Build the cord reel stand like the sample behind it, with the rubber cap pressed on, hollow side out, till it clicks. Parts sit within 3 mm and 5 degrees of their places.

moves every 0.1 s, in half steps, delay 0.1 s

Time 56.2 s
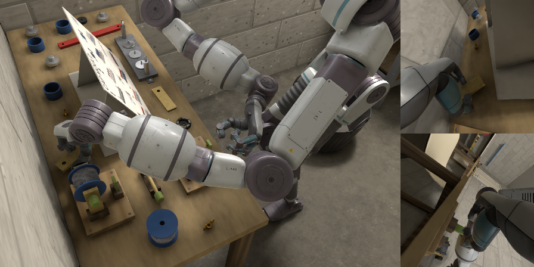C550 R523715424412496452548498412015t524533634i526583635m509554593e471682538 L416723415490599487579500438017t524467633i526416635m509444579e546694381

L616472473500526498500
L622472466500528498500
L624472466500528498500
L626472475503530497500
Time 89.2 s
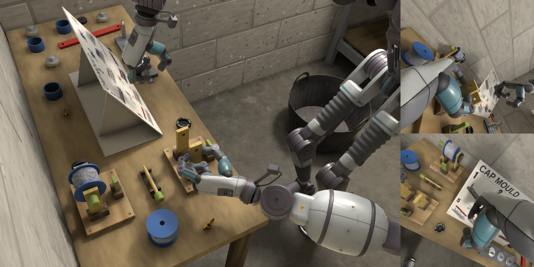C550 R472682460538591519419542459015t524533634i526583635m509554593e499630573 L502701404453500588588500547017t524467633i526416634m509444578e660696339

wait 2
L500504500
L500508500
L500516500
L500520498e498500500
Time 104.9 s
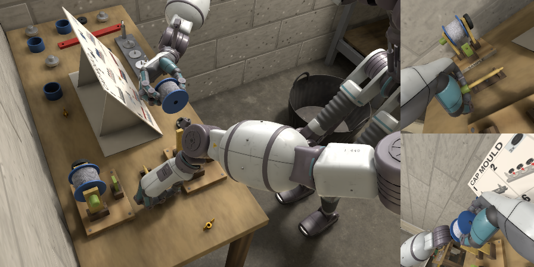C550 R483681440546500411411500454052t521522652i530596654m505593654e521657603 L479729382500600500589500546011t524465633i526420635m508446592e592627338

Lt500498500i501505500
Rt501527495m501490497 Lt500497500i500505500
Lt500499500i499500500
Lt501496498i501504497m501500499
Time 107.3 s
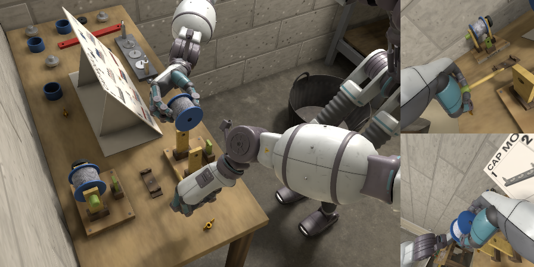C550 R493678419546500411411501454052t521522652i530596654m505593654e520674591 L505714368499600500589501546005t524461632i527426635m509444579e619616325

R509526480498500501500 L608458512e592482479
R506522493 L600470539e567488486
L579470554e543490492
L553478552
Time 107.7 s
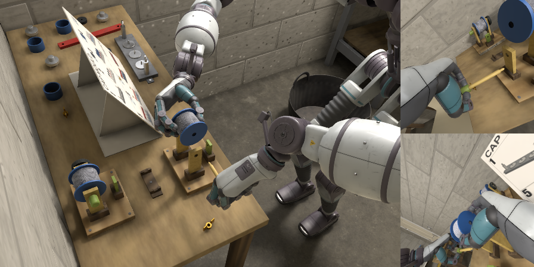C550 R495684415546500411411500454052t521522652i530596654m505593654e522684585 L527707371499600500589501546005t524461632i527426635m509444579e639614319

R500500500 L532490537
L514498518
hold
hold
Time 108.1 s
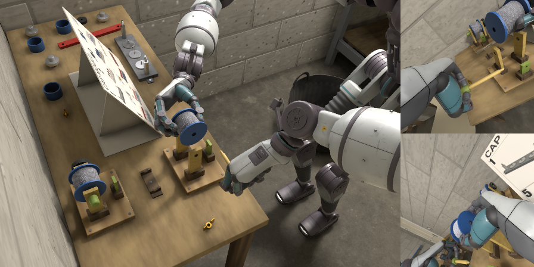C550 R495684415546500411411500454052t521522652i530596654m505593654e522685585 L533705378500600500589500546005t524461632i527426635m509444579e641614319

hold
R502502500500502500500 L492500498
R502508500502506500500 L483500494
R503518503502508500500 L468502486
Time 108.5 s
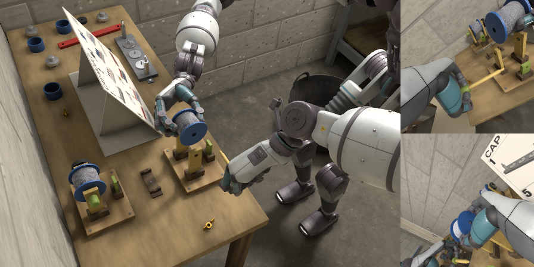C550 R495685415545500411411500455052t521522652i530596654m505593654e522686585 L532704378500600500589500546005t524461632i527426635m509444579e641614319

R503528503502506500500 L457502481500498500500e472492505
R502538500502504500500 L450502477
R500544500 L448500477
R500548500 L454502485
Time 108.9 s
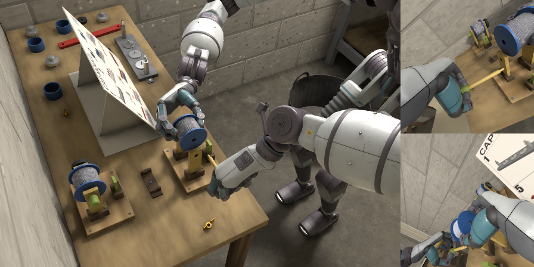C550 R496691415542502409409500458052t521522652i530596654m505593654e528694585 L523705374500600500588500547005t524461632i527426635m509444579e636613320

R500544500 L466500494
R500538500 L478500507
R502530500 L486500515
R502520500 L492500517e480494507
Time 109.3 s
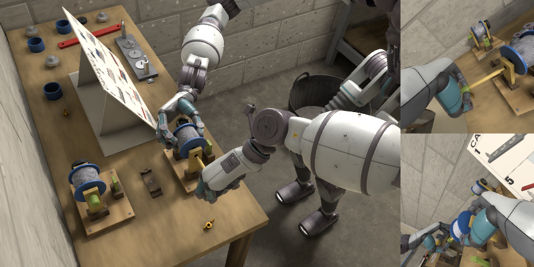C550 R496700415542502409409500458052t521522652i530596654m505593654e530696584 L516705373500600500588500547005t524461632i527426635m509444579e630613321

R500512500 L494500517
L492498515
L495504511
L494498509
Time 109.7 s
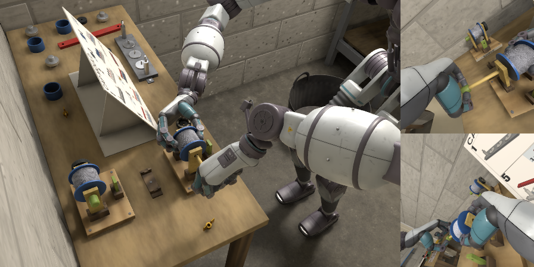C550 R496702415542502409409500458052t521522652i530596654m505593654e530696584 L515705376500600500588500547005t524461632i527426635m509444579e627612323

L496498509
L498500508
L499500506
hold
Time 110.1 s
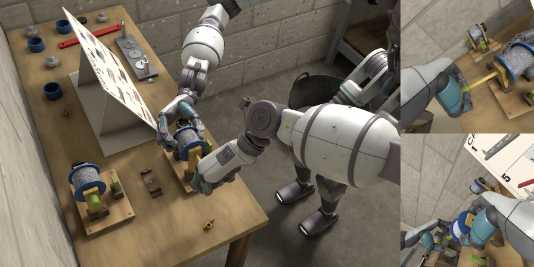C550 R496702415542502409409500458052t521522652i530596654m505593654e530696584 L514705378500600500588500547005t524461632i527426635m509444579e625613323

hold
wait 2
R502500500
L497500503
L497500505
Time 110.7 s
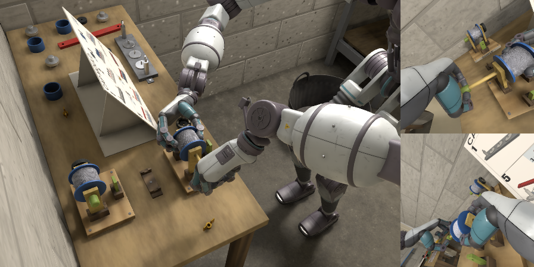C550 R496702415542502409409500458052t521522652i530596654m505593654e530696584 L514705378500600500588500547005t524461632i527426635m509444579e625613323

R500500502 L496498507
L496498509
R500500500 L495500511
L495500511
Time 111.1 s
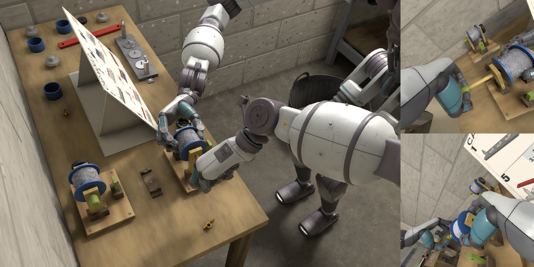C550 R496702416542502409409500458052t521522652i530596654m505593654e530696584 L513705380500600500588500547005t524461632i527426635m509444579e623613324

L496500507
L497498505
hold
hold
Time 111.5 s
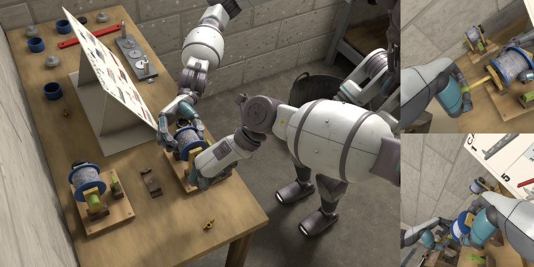C550 R496702416542502409409500458052t521522652i530596654m505593654e530696584 L512705381500600500588500547005t524461632i527426635m509444579e621613324

hold
hold
hold
hold
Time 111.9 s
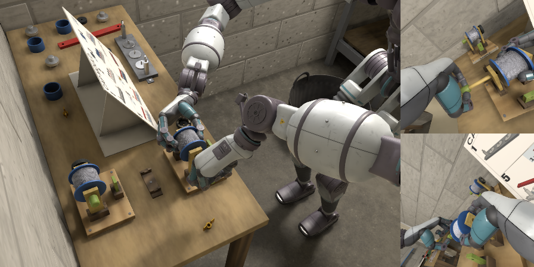C550 R496702416542502409409500458052t521522652i530596654m505593654e530696584 L512705381500600500588500547005t524461632i527426635m509444579e621613324

hold
hold
hold
hold
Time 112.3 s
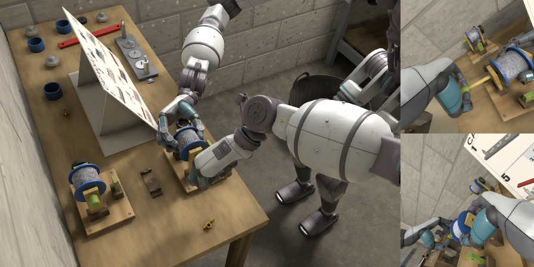C550 R496702416542502409409500458052t521522652i530596654m505593654e530696584 L512705381500600500588500547005t524461632i527426635m509444579e621613324

hold
hold
L500500502
L497500505
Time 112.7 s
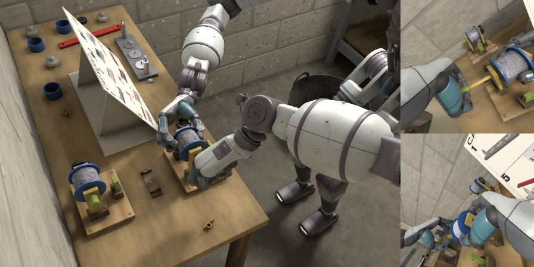C550 R496702416542502409409500458052t521522652i530596654m505593654e530696584 L512705381500600500588500547005t524461632i527426635m509444579e621613324

R500498500 L492500517e484494504
L488500524e472492512
R500500502 L484500533e466496514
L479494536e461496517
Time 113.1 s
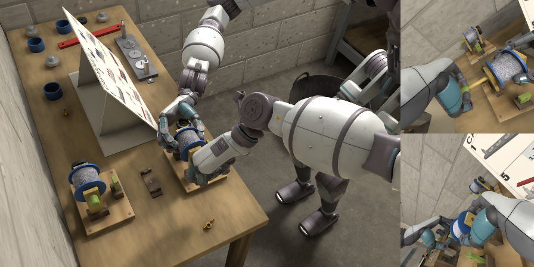C550 R496703416542502409409501458052t521522652i530596654m505593654e530697584 L511705384500600500588500547005t524461632i527426635m509444579e618613325

R502506500500500500500 L485506537e464506514
L484502533e465502516
L485496527e472496514
L488498524e479496509
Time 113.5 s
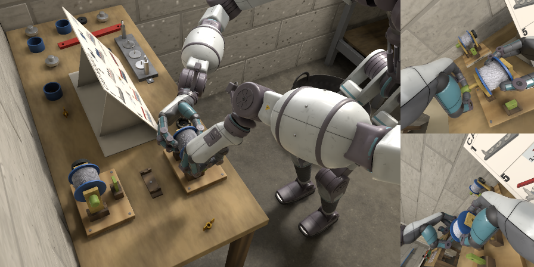C550 R496702416541502409409500459052t521522652i530596654m505593654e530697584 L507705392500600500588500547005t524461632i527426635m509444579e611612328

L493506519e482506508
L490496516e484500508
L495502513t502486495i503516490e486498507
L496498509
